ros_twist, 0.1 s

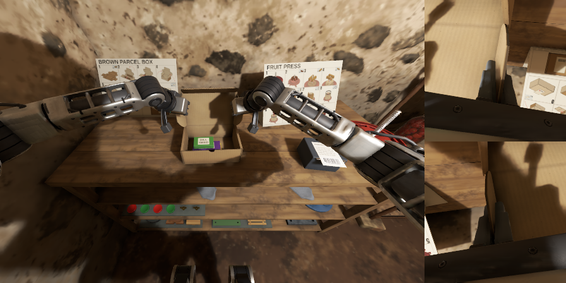R 605 -104 962, 66 19 -73, -26 97 2, 2. L 607 118 962, 66 -20 -73, 26 96 -2, 2. Base. Head 0 45. Camera 121 0 1281, 71 0 -71, 0 -100 0

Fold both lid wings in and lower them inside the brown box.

right_twist: {linear: {x: -0.015, y: 0.018, z: -0.002}, angular: {x: -0.05, y: -0.17, z: -0.68}}
right_gripper: {position: 0.000}
left_twist: {linear: {x: -0.014, y: -0.021, z: -0.006}, angular: {x: 0.06, y: -0.17, z: 0.69}}
left_gripper: {position: 0.000}
cmd_vel: {linear: {x: 0.000, y: 0.000}, angular: {z: 0.00}}
head: {pan: 0.00, tilt: 0.00}
